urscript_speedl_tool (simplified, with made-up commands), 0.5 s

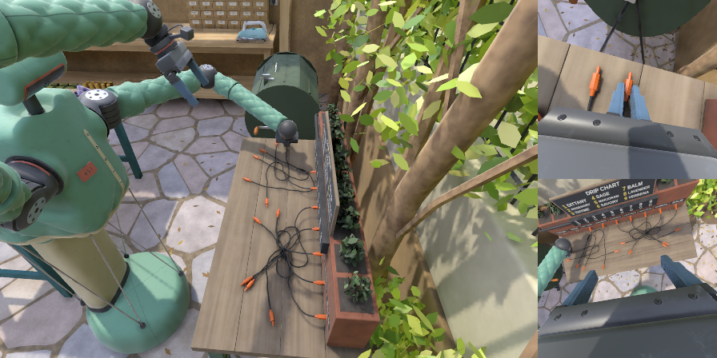R -199 380 772, 50 87 -4, -8 0 -100, 110. L 87 945 1298, 2 80 59, 100 0 -4, 12. Base. Camera 1761, -1 68 73, 100 1 0

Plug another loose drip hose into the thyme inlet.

right: speedl(in_tool([-0.001, 0.001, -0.001, 0.00, 0.00, 0.00]), a=5)
right: rq_move(0)
left: speedl(in_tool([0.025, 0.029, -0.099, -0.39, 0.01, 0.52]), a=5)
left: rq_move(255)
set_base([0.000, 0.000, 0.000])
